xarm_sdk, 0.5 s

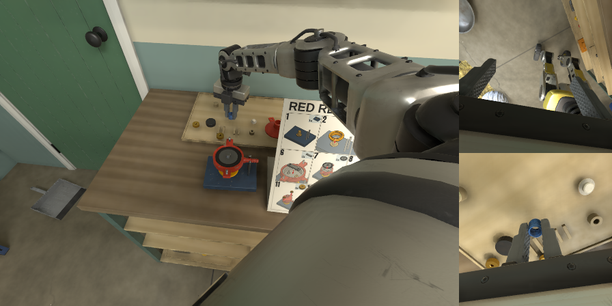R 539 -435 848, 0 0 -100, -91 -41 0, 18. L 293 278 1247, 0 0 -100, 0 -100 0, 110. Base. Head -41 51. Camera 98 -50 1344, 48 -41 -77, -65 -76 0
right.set_servo_cartesian([539.5, -434.6, 848.0, -179.8, -0.1, -65.8])
right.set_gripper_position(139)
left.set_servo_cartesian([292.6, 277.9, 1247.2, -180.0, 0.0, 0.0])
left.set_gripper_position(850)
base.move(0.0, 0.0, 0.0)
head.move(-40.5, 50.8)

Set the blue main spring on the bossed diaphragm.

right.set_servo_cartesian([499.8, -399.0, 940.9, -180.4, 0.1, -65.3])
right.set_gripper_position(81)
left.set_servo_cartesian([292.4, 278.0, 1247.2, -180.0, 0.0, 0.0])
